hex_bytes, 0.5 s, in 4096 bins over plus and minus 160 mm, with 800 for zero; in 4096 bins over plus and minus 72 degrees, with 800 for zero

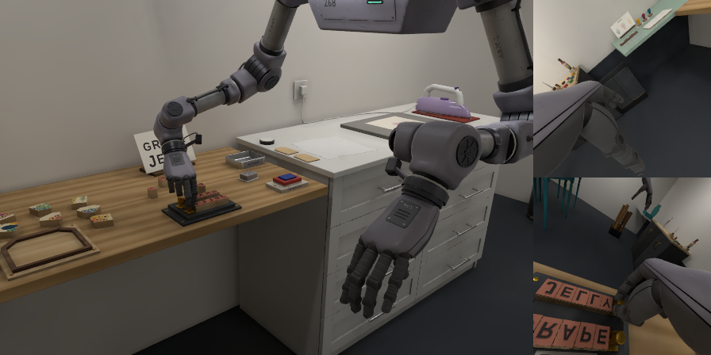R -203 493 1138, 7 100 -5, 38 -7 -92, 6, tips 15 34 124, 21 54 125, 5 56 125, -12 43 55, -28 40 51. L 168 377 570, 0 100 0, 79 0 61, 96, tips 15 12 123, 26 -105 124, 5 -106 125, -16 -106 122, -40 -102 103. Base. Camera 544, 0 35 94, 100 -1 0

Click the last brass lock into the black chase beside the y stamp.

8007F1877800800800FFF83D9506BF7F3729760800743771800800800800800800800800800800800800000800800800800800800800800800800800800800800800800800800
